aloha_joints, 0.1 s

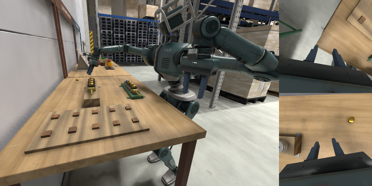R joints 115 67 -119 89 -86 58 13, 558 -422 87, 44 6 -90, 13 -99 0, 42. L joints 101 95 -77 116 -79 112 34, 302 449 164, 0 -1 -100, 20 -98 1, 48. Torso joints 328. Base. Camera 674 741 307, -44 -83 -33, -89 46 4
[1.765, 1.665, -1.341, 2.029, -1.382, 1.952, 0.598, 0.44, 2.006, 1.177, -2.085, 1.547, -1.505, 1.019, 0.225, 0.38, 0.328, 0.000, 0.000, 0.000]

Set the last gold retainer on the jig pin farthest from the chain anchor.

[1.764, 1.664, -1.341, 2.029, -1.382, 1.952, 0.598, 0.44, 1.923, 1.138, -2.044, 1.345, -1.431, 0.929, 0.066, 0.38, 0.328, 0.000, 0.000, 0.000]
